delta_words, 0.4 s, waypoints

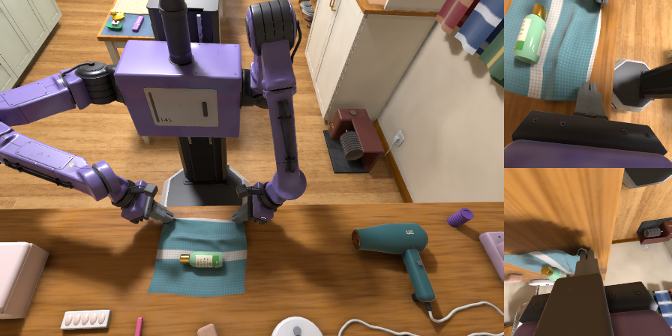R -194 717 325, 58 82 -4, -3 6 100, 2. L 6 718 329, -57 82 -7, -2 7 100, 2. Base. Camera 740, 5 82 57, 100 -6 0

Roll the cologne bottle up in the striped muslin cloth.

R right 1 up 7 near 2 tipaway 0 close 1 L right 1 up 8 near 2 tipaway 0 close 1 B500500500
